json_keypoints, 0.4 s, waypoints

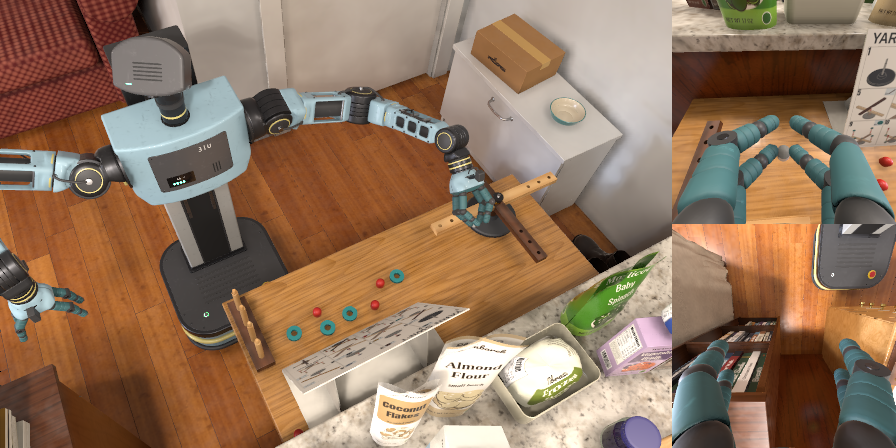R 322 -425 932, 0 0 -100, 0 100 0, 112, tips 19 -66 131, 19 66 131, -19 66 131, -19 -66 131. L 533 604 916, 83 -6 -56, -7 -100 1, 10, tips 18 13 131, 19 -13 131, -19 -14 132, -19 13 131. Base. Camera 1038 -96 2087, -47 26 -84, 46 89 2
{"right": {"points": [322.7, -425.0, 1051.8, 322.4, -490.9, 931.9, 322.4, -359.2, 931.8], "thumb": [18.6, -65.9, 131.2], "index": [18.6, 65.7, 131.2], "middle": [-18.6, 65.7, 131.2], "ring": [-18.6, -65.7, 131.2]}, "left": {"points": [433.7, 611.6, 983.4, 531.9, 589.4, 916.4, 533.9, 619.2, 916.2], "thumb": [18.3, 13.3, 130.9], "index": [18.6, -12.8, 130.8], "middle": [-18.6, -13.8, 131.5], "ring": [-18.6, 13.4, 131.3]}, "base": [0.0, 0.0, 0.000]}

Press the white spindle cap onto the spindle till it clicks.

{"right": {"points": [322.6, -425.4, 1051.7, 322.3, -491.2, 931.7, 322.4, -359.5, 931.7]}, "left": {"points": [433.7, 611.2, 983.6, 531.9, 589.1, 916.5, 534.0, 619.0, 916.4], "middle": [-18.6, -3.4, 127.8], "ring": [-18.6, 2.6, 127.3]}, "base": [-1.9, 87.2, 0.068]}
